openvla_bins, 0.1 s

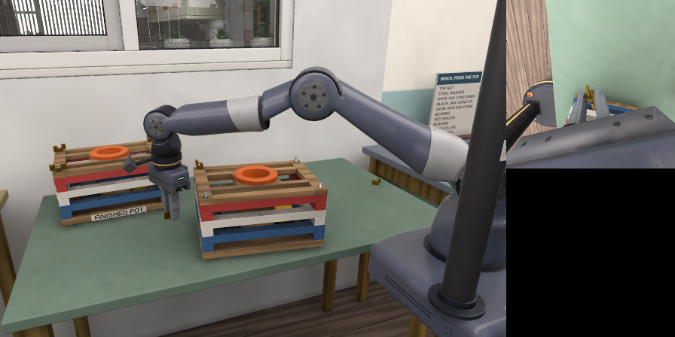R -197 107 941, 1 94 35, -67 -26 70, 17. Base. Camera 549, 0 -94 -34

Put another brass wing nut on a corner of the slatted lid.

132 117 124 128 107 121 30 128 128 128
